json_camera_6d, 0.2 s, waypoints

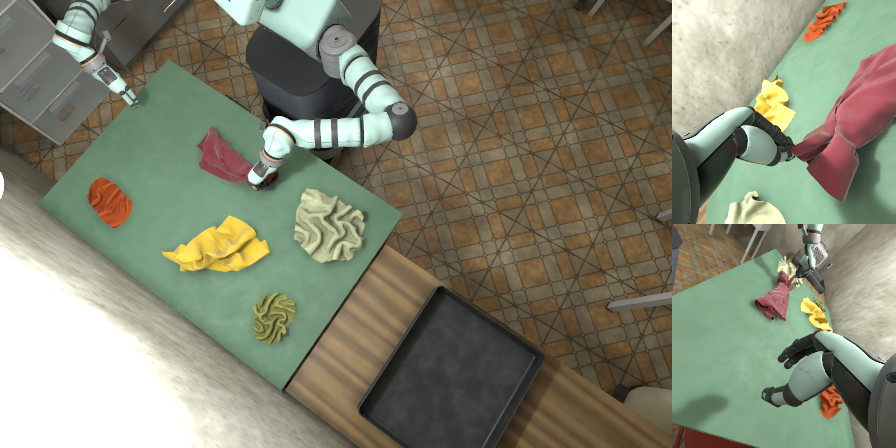R -596 -367 1278, 1 25 97, 67 72 -19, 40, tips 13 13 105, 18 66 105, 3 66 105. L -207 -115 1234, 1 25 97, 70 -69 17, 0, tips 10 -37 104, 18 -37 104, 4 -37 105. Base. Camera 1245, -1 -25 -97
{"right": {"position": [-0.596, -0.367, 1.278], "rotation": [0.743, -0.649, 0.160, 0.669, 0.719, -0.191], "gripper": 0.040, "thumb": [0.013, 0.013, 0.105], "index": [0.018, 0.066, 0.105], "middle": [0.003, 0.066, 0.105]}, "left": {"position": [-0.207, -0.115, 1.234], "rotation": [-0.712, -0.679, 0.178, 0.702, -0.691, 0.172], "gripper": 0.000, "thumb": [0.010, -0.037, 0.104], "index": [0.018, -0.037, 0.104], "middle": [0.004, -0.037, 0.105]}, "base": [0.000, 0.000, 0.000]}

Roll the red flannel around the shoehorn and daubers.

{"right": {"position": [-0.596, -0.367, 1.277], "rotation": [0.743, -0.649, 0.160, 0.669, 0.718, -0.191], "gripper": 0.040, "thumb": [0.013, 0.013, 0.105], "index": [0.018, 0.066, 0.105], "middle": [0.003, 0.066, 0.105]}, "left": {"position": [-0.191, -0.104, 1.226], "rotation": [-0.713, -0.678, 0.180, 0.701, -0.692, 0.171], "gripper": 0.000, "thumb": [0.018, -0.070, 0.084], "index": [0.014, -0.017, 0.091], "middle": [0.005, -0.027, 0.098]}, "base": [0.000, 0.000, 0.000]}
